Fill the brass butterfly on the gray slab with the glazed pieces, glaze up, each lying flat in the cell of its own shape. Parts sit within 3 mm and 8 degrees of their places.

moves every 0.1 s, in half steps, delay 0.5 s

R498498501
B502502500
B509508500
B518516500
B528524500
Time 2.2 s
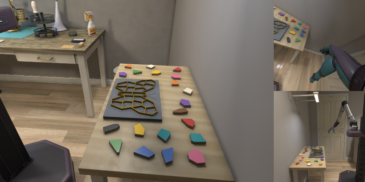C533 R420542321500600500593500462096t515488623i521606624m504606625r487607622l472604602e377416372

B536531500
B542537501
B546541501
B549543500
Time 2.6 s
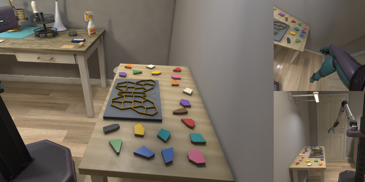C533 R424542322500600500593500462096t515488623i521606624m504606625r487607622l472604602e382416373

R498500501 B550544500
B549544500
B547542501
B543538500
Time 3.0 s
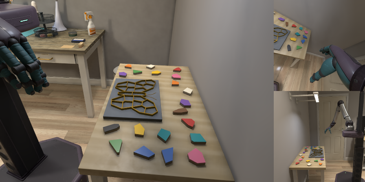C533 R446542330500600500593500463096t515488623i521606624m504606625r487607622l472604602e403416381

B538532500
B530526500
B522519501
B512511500
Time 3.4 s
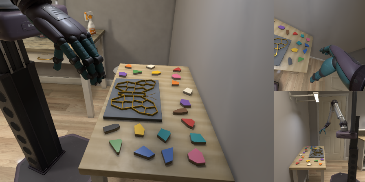C533 R472542339500600500593500463096t515488623i521606624m504606625r487607622l472604602e429416390

hold
hold
hold
hold
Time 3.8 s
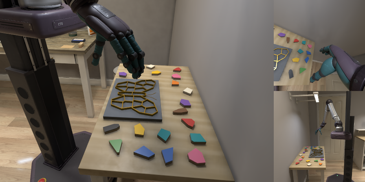C533 R489542345500600500593500463096t515488623i521606624m504606625r487607622l472604602e446416396

hold
hold
hold
hold
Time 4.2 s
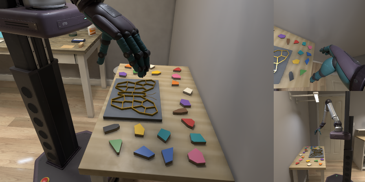C533 R490542345500600500593500463096t515488623i521606624m504606625r487607622l472604602e447416396

hold
Ri498500500m500487500r500495501
Ri496500500m500461491r500472499l501485506
Ri495500500m501444468r501440477l505454502
Rm502453454r502441452l507437478
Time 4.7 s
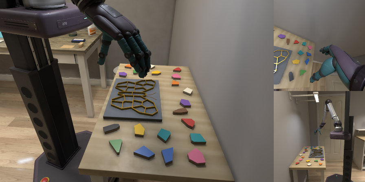C533 R490542345500600500593500463096t515488623i521606624m504606625r487607622l472604602e447416396

Ri498500500m502477460r505466447l506453454
Rm501494479r503492468l504481457
Rr500500492l500500479
Rm500500498r500500498l500501493
Rm500500499r499500498 E499506
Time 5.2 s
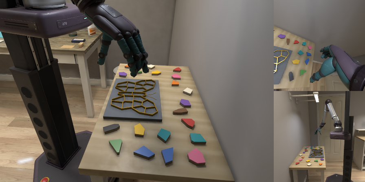C533 R490542345500600500593500463083t515488623i517606624m504567615r485574619l473585609e447416396

Rl501500498 E495527
E489558
E483587
E481600
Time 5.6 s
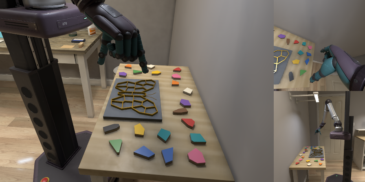C533 R490542345500600500593500463072t515488623i516605624m506544575r491540568l478539562e447416396

E483590
E489561
hold
hold
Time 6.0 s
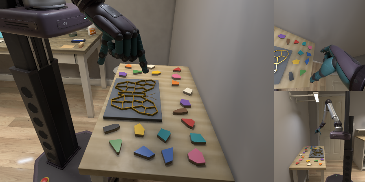C533 R490542345500600500593500463072t515488623i516605624m506544574r490540567l479539560e447416396

hold
hold
hold
hold
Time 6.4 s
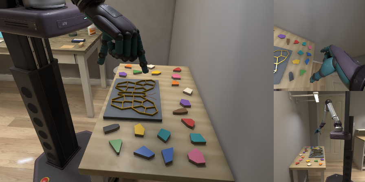C533 R490542345500600500593500463072t515488623i516605624m506544574r490540567l479539560e447416396

R496532505500508500500t500504501i500496501
R493566510500518500500t500512501i500489501
R485604521502532499500t500511501i500488501e604558476
R480620527500540500500t500513500i500486500e637582487
R473630534498548501500t500512500i500487500e657604501
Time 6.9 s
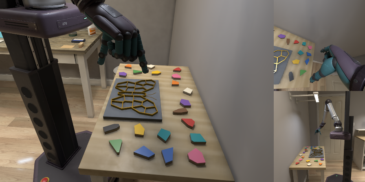C533 R490542345500600500593500463072t515488623i516605624m506544574r490540567l479539560e447416396

R469632535498552501500t500513500i500487500e655622508
R466632538497556500500t500513500i500493500e648636516
R464630539497556500500t500507500i500494500m500500499r500501499e634644524
R464626539496556501500t500499500i500499500m500499500
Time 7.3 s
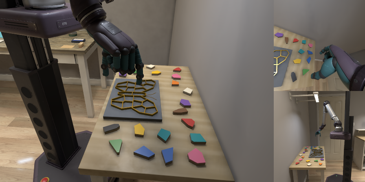C533 R489556348500600502587501450052t515500624i516592625m506544574r490540567l479539560e460424392

R467622536498554501500t500502500i500497500m500499500
R473604527498546501500t500509499i500490499m500500499r500500499l500500499
R483578517498532501500t500501500i500499500m500501500l500500499
R490546510500518500500t500501500i500501500r500500501l501500500
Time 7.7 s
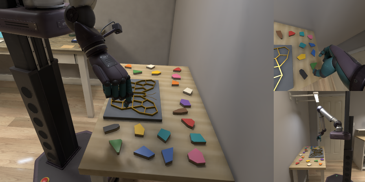C533 R484578354500600501568501427031t515515624i516579625m506544574r490540566l479539560e484444394

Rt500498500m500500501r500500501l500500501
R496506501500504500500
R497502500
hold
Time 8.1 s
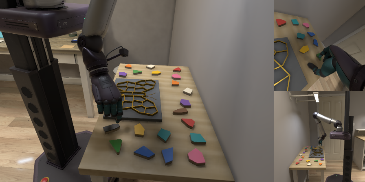C533 R480596359500600500546500411023t515520624i516572625m506543573r490540565l479539559e497465398

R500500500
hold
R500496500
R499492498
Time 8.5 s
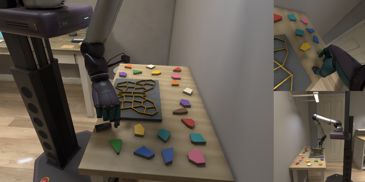C533 R479599360500600500543501410027t515518624i516576625m506544574r490540566l478539560e498468399

R494488499
R486486501499502498500
R474488504500504500500
R459496508500506500500
R451506508500508500500
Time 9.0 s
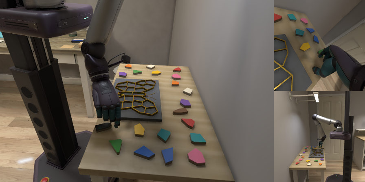C533 R480599360500600500543500410027t515518624i516576625m506543574r490540566l478539560e498468399

R460514507
R472514503
R487510502
hold
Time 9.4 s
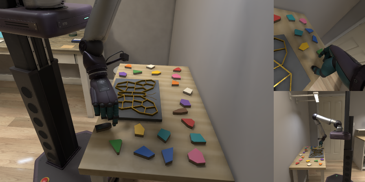C533 R477597360500600500542500409027t515518624i516576625m506543574r490540566l478539560e498466399

hold
hold
hold
hold
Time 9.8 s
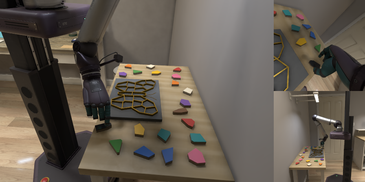C533 R471599361500600500539500408027t515518624i516576625m506543574r490540566l478539560e498471396

R497498500
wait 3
R497500500
R497502500500502500500
R497504500
R497508500
R497512500
R497514500
R497514500
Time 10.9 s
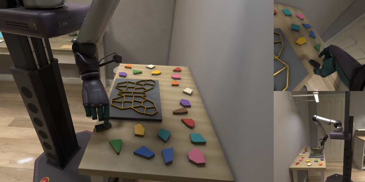C533 R471599361500600500539500408027t515518624i516576625m506543574r490540566l478539560e499471396

R497514500e506520505
R497514500
R498514501
R498514501
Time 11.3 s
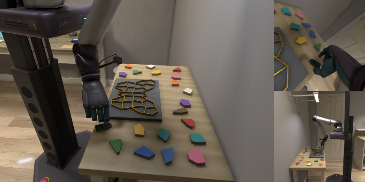C533 R471601361500600500538500408027t515518624i516576625m506543574r490540566l478539560e499473395

R500514500
R497514500
R497514500
R497514500
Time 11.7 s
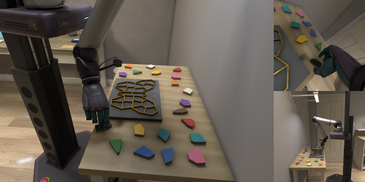C533 R471603361500600500538500408027t515518624i516576625m506543574r490540566l478539560e500476396

R499514498
R499514498
R497514500
R498500501
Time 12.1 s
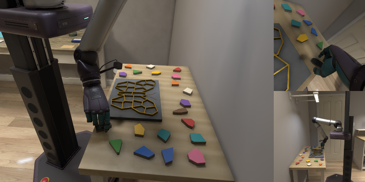C533 R471605361500600500538500408027t515518624i516576625m506543574r490540566l478539560e500478396

Ri499501501
hold
hold
R497500500
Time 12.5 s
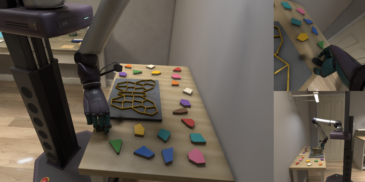C533 R471607361500600500538500408027t515518624i516576625m506543574r490540566l478539560e501481395

hold
Rt500503500i500496500
R496498501t500505501i500494500
R496494501i500494500
Rt500504500i500493499
Rt500505500i500493500
Rt500505500i500494500
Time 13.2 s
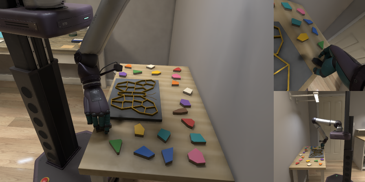C533 R471607361500600500538500408027t515518624i515576626m506543574r490540566l478539560e501480395

Rt499505500i500495500
Rt500505500i501494500
Rt500505500i501494500
Rt500503499i500496499
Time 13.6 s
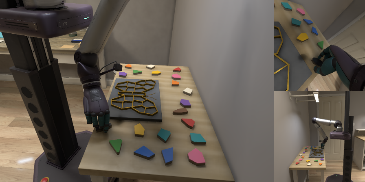C533 R471606361500600500538500408018t515523625i515569625m506543574r490540566l478539560e500480395

R498498501t501508498i501493497m500500498r500500498l501500498
R498486501t501509497i501491497m500500497r500500497
R498468501t501511497i502490497l501500497
R507446512500506500500m500500497r500500497l501500497
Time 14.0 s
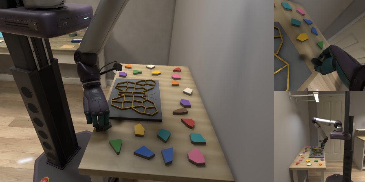C533 R471606361500600500538500408011t515527625i515564626m506543574r490540566l478539560e500480395

R520432530500512500500m500500497r500500497
R542436561500520500500i501490497m500500497r500500497l501500498
R562452591500526500500m500500497r500500497l500500498
R575472616500528500500
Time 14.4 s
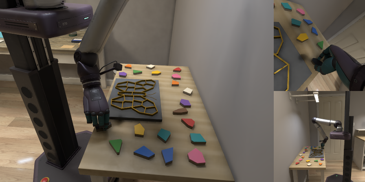C533 R471605361500600500538500408010t515528624i516563625m506544572r490540564l479539558e500478396

R580488627500530500500m500500497r500501497l500500498
R574498622500528500500e468486717
R564502604502524499500m500500497r500501498l500501498e458502700
R557504587502520499500e458504650
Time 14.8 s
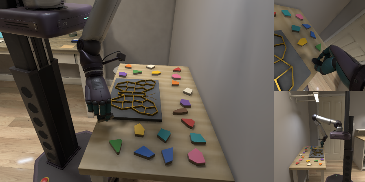C533 R474597365500600500533500406009t515529624i516563626m506544569r490540561l479539555e499467403

R553504580502518499500e472492570
R556512583502522499500m500501498r499501499l500501499e493482498
R555518586502526499500e508486460
R542522571501524502500e515498457
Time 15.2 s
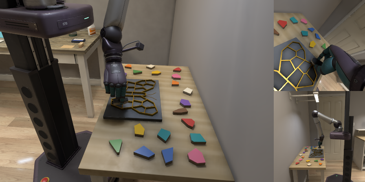C533 R487593386499600499516499401010t515529624i516563626m506544566r490541558l479539553e495460442

R525518548501518502500r500502499
R511512525
hold
hold
